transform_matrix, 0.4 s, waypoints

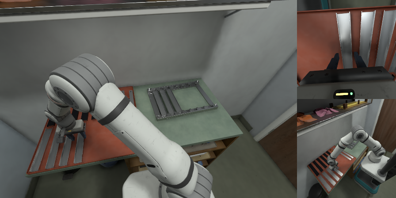R 402 439 864, 1 0 -100, -4 100 0, 48. Base. Camera 2 135 1519, 67 -13 -73, -19 -98 0
matrix: -0.999 -0.041 0.006 0.402 -0.041 0.999 0.003 0.439 -0.006 0.003 -1.000 0.864; gripper: 0.048
base: 0.000 0.000 0.000

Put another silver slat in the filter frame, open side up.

matrix: -0.999 -0.041 0.005 0.400 -0.041 0.999 0.004 0.440 -0.005 0.004 -1.000 0.839
